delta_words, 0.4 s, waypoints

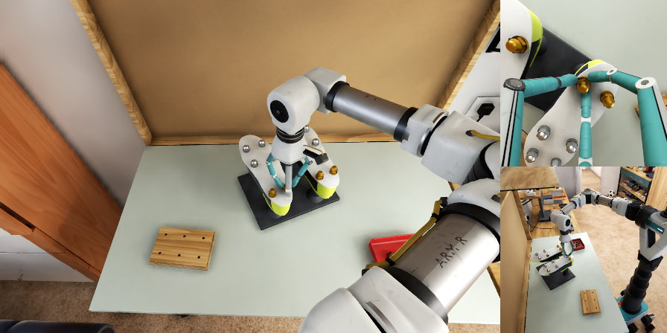R 53 673 450, 0 100 0, -91 -1 -42, 19, tips 0 -17 199, 16 4 199, -10 10 199. Camera 852, -6 79 61, 100 7 0

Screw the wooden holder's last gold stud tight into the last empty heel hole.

R up 33 ccw 3 open 5t500497500i502505500m494501500
